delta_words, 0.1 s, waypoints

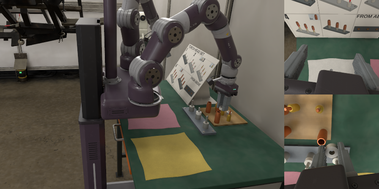R 397 485 970, 0 100 -1, 41 -1 -91, 26. L 165 338 1394, 46 88 10, 5 9 -99, 94. Base. Camera 1414, 2 41 91, 100 -4 0

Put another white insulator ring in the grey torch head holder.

R left 39 down 1 near 18 tipaway 0 close 3 L down 1 tipaway 0
